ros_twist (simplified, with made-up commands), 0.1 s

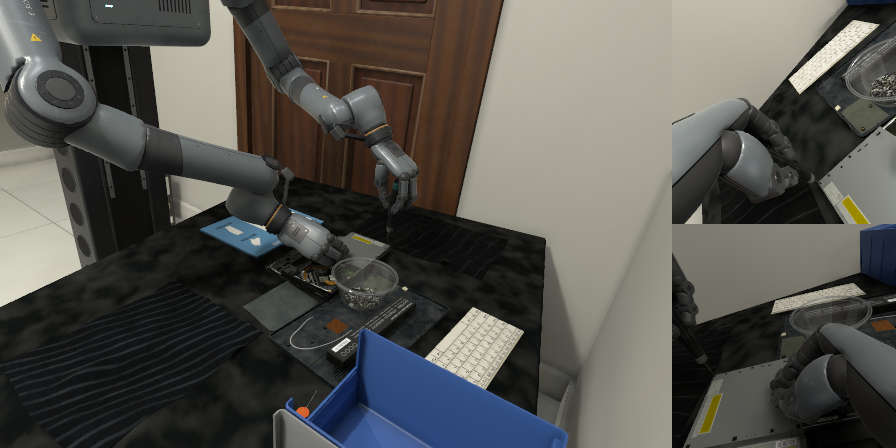R 473 162 533, 25 74 -63, 95 -32 1, 0, tips 17 38 122, 24 50 125, 6 44 71, -13 40 63. L 525 273 621, 3 5 -100, -100 8 -2, 7, tips 16 -34 123, 24 -57 124, 6 -59 124, -14 -43 56. Base. Camera 883 -468 960, -50 74 -44, 81 59 7

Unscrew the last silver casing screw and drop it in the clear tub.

right_twist: {linear: {x: 0.000, y: 0.000, z: 0.000}, angular: {x: 0.00, y: 0.00, z: 0.00}}
right_gripper: {position: 0.000}
right_thumb: {thumb_x: 0.000, thumb_y: 0.000, thumb_z: 0.000}
right_index: {index_x: 0.000, index_y: 0.000, index_z: 0.000}
right_middle: {middle_x: 0.000, middle_y: 0.000, middle_z: 0.000}
right_ring: {ring_x: 0.000, ring_y: 0.000, ring_z: 0.000}
left_twist: {linear: {x: 0.010, y: -0.007, z: 0.002}, angular: {x: -0.01, y: 0.04, z: 2.09}}
left_gripper: {position: 0.000}
left_thumb: {thumb_x: 0.000, thumb_y: 0.000, thumb_z: 0.000}
left_index: {index_x: 0.000, index_y: 0.000, index_z: 0.000}
left_middle: {middle_x: 0.000, middle_y: 0.000, middle_z: 0.000}
left_ring: {ring_x: 0.000, ring_y: 0.000, ring_z: 0.000}
cmd_vel: {linear: {x: 0.000, y: 0.000}, angular: {z: 0.00}}
